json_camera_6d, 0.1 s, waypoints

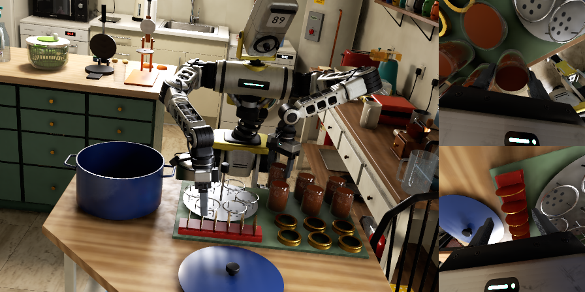R -44 174 1412, 3 96 29, -1 -29 96, 82. L 206 85 1663, -12 91 39, -71 -35 62, 67. Base. Camera 817, 12 -91 -39
{"right": {"position": [-0.044, 0.174, 1.412], "rotation": [-1.000, 0.030, 0.000, -0.009, -0.291, 0.957], "gripper": 0.082}, "left": {"position": [0.206, 0.085, 1.663], "rotation": [-0.699, 0.202, -0.686, -0.705, -0.353, 0.615], "gripper": 0.067}, "base": [0.000, 0.000, 0.000]}

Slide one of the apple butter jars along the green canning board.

{"right": {"position": [-0.044, 0.174, 1.412], "rotation": [-1.000, 0.031, 0.000, -0.009, -0.291, 0.957], "gripper": 0.082}, "left": {"position": [0.191, 0.080, 1.664], "rotation": [-0.648, 0.226, -0.727, -0.752, -0.337, 0.566], "gripper": 0.059}, "base": [0.000, 0.000, 0.000]}
